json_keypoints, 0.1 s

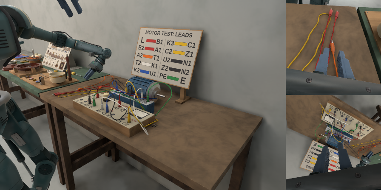R 426 -194 468, 35 34 -87, -93 19 -31, 20. L 333 438 77, -66 -34 -68, -44 90 -3, 20. Base. Camera 556 -858 456, 11 92 -37, 99 -11 0
{"right": {"points": [383.9, -235.1, 573.0, 445.2, -198.3, 474.6, 407.7, -190.7, 462.3]}, "left": {"points": [411.8, 478.2, 157.9, 324.4, 455.7, 76.3, 341.9, 419.7, 77.3]}, "base": [0.0, 0.0, 0.000]}

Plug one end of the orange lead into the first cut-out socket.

{"right": {"points": [383.8, -235.3, 573.1, 445.1, -198.4, 474.7, 407.6, -190.8, 462.4]}, "left": {"points": [411.8, 477.6, 134.4, 321.8, 452.9, 56.4, 340.2, 417.4, 56.6]}, "base": [0.0, -0.2, 0.000]}
